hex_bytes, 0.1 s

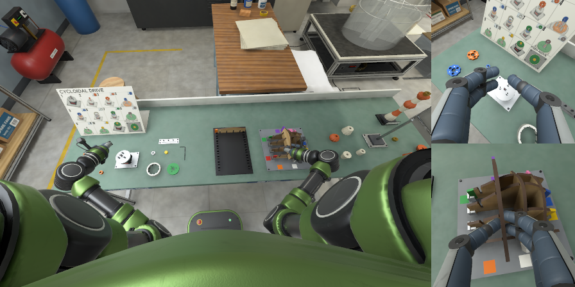R 422 809 402, 7 74 67, 100 -7 -2, 0, tips 0 -10 144, 12 7 146, -12 7 146. L -531 665 330, -47 64 60, 78 0 62, 13, tips 0 15 145, 12 -14 146, -12 -14 146. Base. Camera 921, 0 88 47, 100 0 0

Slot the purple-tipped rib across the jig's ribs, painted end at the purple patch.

7F27FF80F800800800FFF800800800800800800800800800800800800800800800E5F800800800800800800800800800800800800
